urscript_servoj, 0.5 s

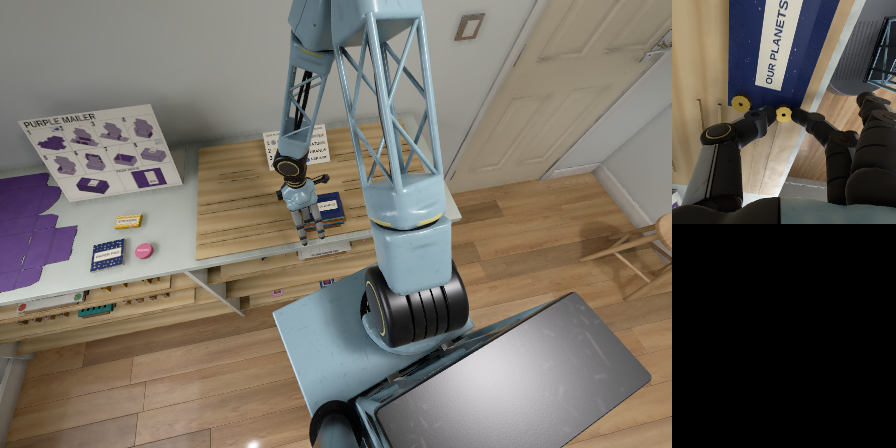R joints 12 39 20 134 -53 15 -120, 510 50 94, 0 0 -100, -100 6 0, 19, tips 0 -22 175, 30 101 173, 0 20 178, -30 102 173. Torso joints 646. Camera -1 174 939, 44 -21 -87, -44 -90 0
servoj([0.2013, 0.6807, 0.3471, 2.3305, -0.9251, 0.2671, -2.1010])
rq_move(223)
set_thumb([0.000, -0.022, 0.175])
set_index([0.030, 0.101, 0.173])
set_middle([0.000, 0.020, 0.178])
set_ring([-0.030, 0.102, 0.173])
set_torso([0.646])

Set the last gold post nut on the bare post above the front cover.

servoj([0.0179, 0.6520, 0.1400, 2.3328, -0.4688, 0.1786, -1.3541])
rq_move(249)
set_thumb([0.000, -0.019, 0.174])
set_index([0.030, 0.105, 0.171])
set_middle([0.000, 0.015, 0.176])
set_ring([-0.030, 0.107, 0.171])
